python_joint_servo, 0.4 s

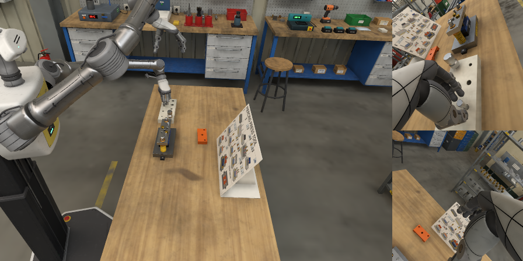R joints 121 23 -68 51 -100 92 -127, 659 130 573, 0 0 -100, 100 0 0, 104, tips 9 -10 133, 25 112 135, 7 113 135, -11 113 131. L joints 49 60 -44 55 112 -76 -81, 668 496 63, 0 0 -100, -26 97 0, 25, tips 15 -30 135, 26 -71 135, 7 -71 136, -11 -43 72. Torso joints 833. Base. Camera 495 -1002 1031, 20 75 -63, 97 -24 3
right.servo_j([2.109, 0.395, -1.185, 0.882, -1.738, 1.608, -2.210])
right.gripper.move(0.104)
right.move_thumb(0.009, -0.010, 0.133)
right.move_index(0.025, 0.112, 0.135)
right.move_middle(0.007, 0.113, 0.135)
right.move_ring(-0.011, 0.113, 0.131)
left.servo_j([0.853, 1.040, -0.766, 0.959, 1.949, -1.333, -1.419])
left.gripper.move(0.025)
left.move_thumb(0.015, -0.030, 0.135)
left.move_index(0.026, -0.071, 0.135)
left.move_middle(0.007, -0.071, 0.136)
left.move_ring(-0.011, -0.043, 0.072)
torso.move(0.833)
base.move(0.000, 0.000, 0.000)

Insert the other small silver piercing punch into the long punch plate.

left.servo_j([0.854, 1.039, -0.766, 0.958, 1.949, -1.333, -1.419])
left.gripper.move(0.011)
left.move_thumb(0.017, -0.038, 0.135)
left.move_index(0.026, -0.064, 0.136)
left.move_middle(0.007, -0.063, 0.136)
